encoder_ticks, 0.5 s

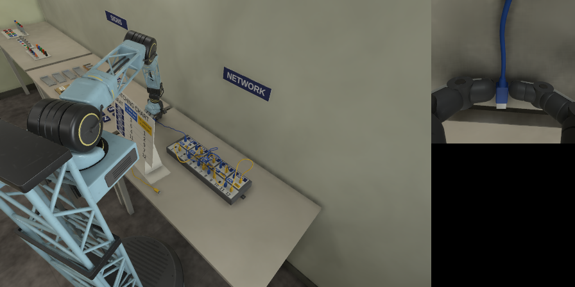R joints -13 82 13 66 -9 29 -144, 800 312 3, 1 15 -99, -97 24 3, 13, tips 0 -20 157, 30 122 160, 0 16 159, -30 121 159. Torso joints 772. Base. Camera -250 -558 1050, 68 26 -69, 41 -91 6
1901,2985,2193,2797,1946,2383,413,13,0,-20,157,30,122,160,0,16,159,-30,121,159,772,0,0,2048

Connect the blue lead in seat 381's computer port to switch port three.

2101,3046,2408,2844,1947,2303,214,12,0,-21,158,30,123,158,0,15,159,-30,120,161,771,0,0,2048
